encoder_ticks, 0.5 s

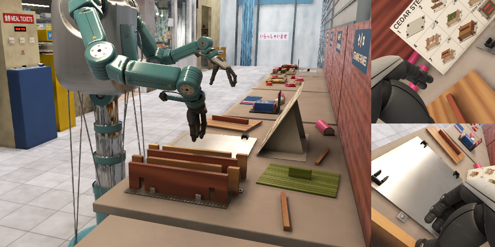R joints 30 42 -24 63 85 -78 -86, 446 -362 126, 0 1 -100, 22 98 1, 26, tips 15 27 124, 21 68 125, 4 67 125. L joints 19 32 -8 101 40 -75 -6, 490 299 210, 0 0 -100, -94 34 0, 96, tips 15 12 123, 21 -106 124, 4 -106 125. Torso joints 469. Base. Camera 586 -1493 456, -15 96 -25, 99 15 0
2394,2530,1777,2763,3018,1155,1071,26,15,27,124,21,68,125,4,67,125,2261,2413,1956,3201,2500,1196,1982,96,15,12,123,21,-106,124,4,-106,125,469,0,0,2048

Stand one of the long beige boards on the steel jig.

2411,2510,1765,2703,3011,1151,1007,26,15,27,125,21,68,125,4,67,125,2261,2413,1956,3201,2500,1196,1982,96,15,12,123,21,-106,124,4,-106,125,469,0,0,2048
